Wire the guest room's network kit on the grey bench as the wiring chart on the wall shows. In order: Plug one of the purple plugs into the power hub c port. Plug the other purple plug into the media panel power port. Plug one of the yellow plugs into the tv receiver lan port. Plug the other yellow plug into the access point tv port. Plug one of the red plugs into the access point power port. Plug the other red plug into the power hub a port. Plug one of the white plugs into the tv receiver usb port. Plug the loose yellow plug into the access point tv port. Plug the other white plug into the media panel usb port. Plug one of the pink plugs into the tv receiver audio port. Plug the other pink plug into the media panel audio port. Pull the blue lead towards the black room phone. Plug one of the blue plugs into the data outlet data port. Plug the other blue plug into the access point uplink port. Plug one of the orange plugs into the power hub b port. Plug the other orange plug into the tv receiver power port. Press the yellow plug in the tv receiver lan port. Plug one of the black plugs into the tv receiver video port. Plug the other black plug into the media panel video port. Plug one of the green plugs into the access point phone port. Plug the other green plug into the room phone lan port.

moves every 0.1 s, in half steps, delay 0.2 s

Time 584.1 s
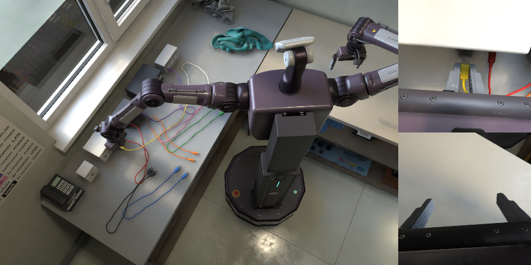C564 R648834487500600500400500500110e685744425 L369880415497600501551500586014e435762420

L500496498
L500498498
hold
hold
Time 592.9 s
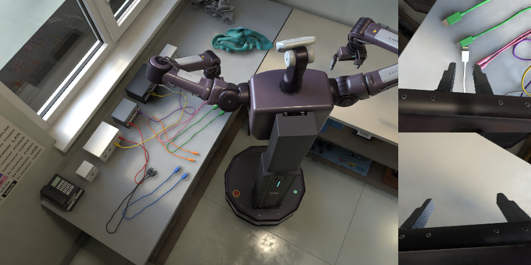C564 R648834487500600500400500500110e685744425 L491872481500600500401500486030e439763447

L500542500500498498500
L500528498
L500520498
L500510498
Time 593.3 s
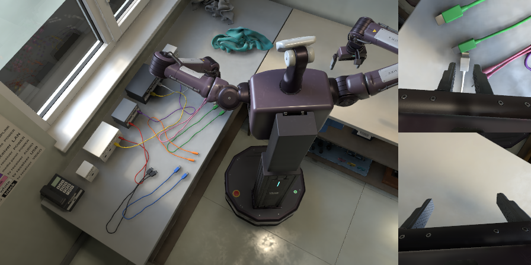C564 R648834487500600500400500500110e685744425 L490885481500600500402500481030e442766455

hold
hold
L500500498500500500470
hold
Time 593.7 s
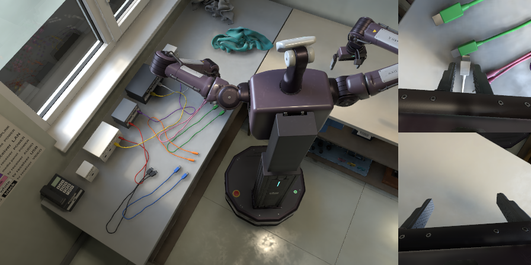C564 R648834487500600500400500500110e685744425 L490889481500600500402500480030e442767456

hold
hold
hold
hold
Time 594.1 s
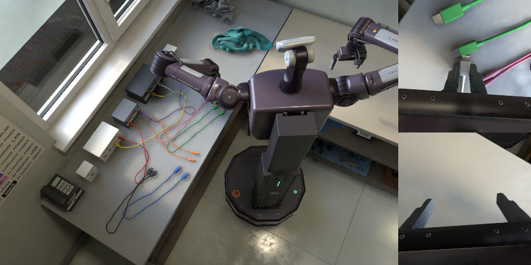C564 R648834487500600500400500500110e685744425 L490889481500600500402500480017e442767457

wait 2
L498478498
L498454502500502500500
L489432514502512500500
L477422529500526502500
